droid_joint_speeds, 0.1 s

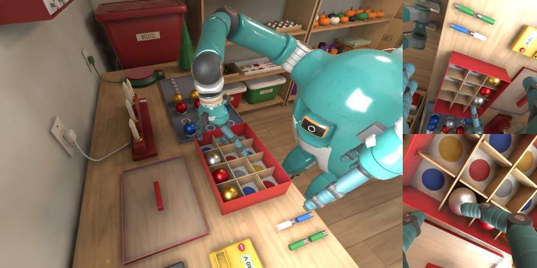R joints 139 46 -96 86 124 -80 -64, 502 -8 113, -9 9 -99, -61 79 12, 98, tips 0 -65 146, 12 -2 138, -12 101 130. L joints 39 132 12 117 -36 78 57, 370 252 221, 9 -25 -97, 95 33 1, 126, tips 0 75 145, 12 -74 147, -12 -74 147. Torso joints 383. Base. Camera 655 364 534, -20 -70 -69, -95 30 -4

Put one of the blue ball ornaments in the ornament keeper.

[-0.10, 0.52, -0.11, 0.12, 0.11, -0.11, -0.64, 0.22, 0.000, 0.000, 0.000, 0.000, 0.000, 0.000, 0.000, 0.000, 0.000, 0.04, -0.03, -0.03, 0.02, -0.02, 0.01, 0.01, 0.00, 0.000, 0.000, 0.000, 0.000, 0.000, 0.000, 0.000, 0.000, 0.000, 0.003, 0.000, 0.000, 0.00]
